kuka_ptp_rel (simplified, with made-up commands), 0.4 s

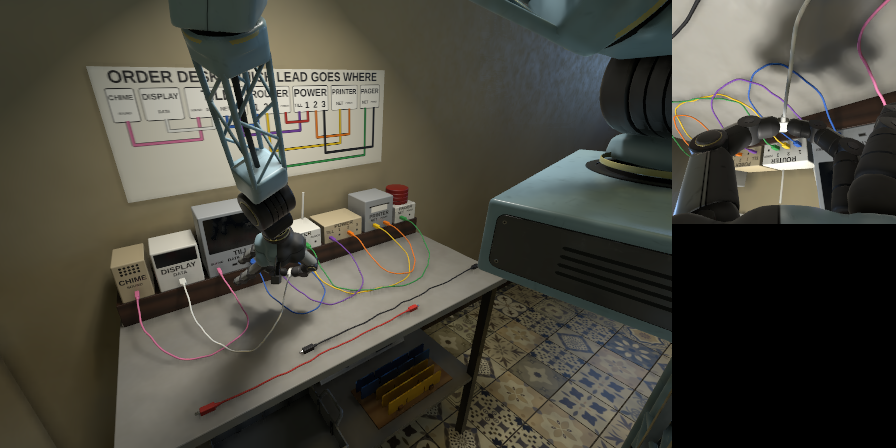R joints -57 64 -36 114 39 5 -43, 656 162 932, 34 -33 -88, 71 70 1, 8, tips 0 -17 159, 30 125 157, 0 14 161, -30 127 155. Torso joints 733. Base. Camera 67 530 1366, 68 -62 -40, -68 -73 -2

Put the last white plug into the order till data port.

PTP_REL {A1 5.53, A2 -2.01, A3 6.21, A4 -1.86, A5 -8.79, A6 -6.83, A7 -8.40}
GRIP(0.0)
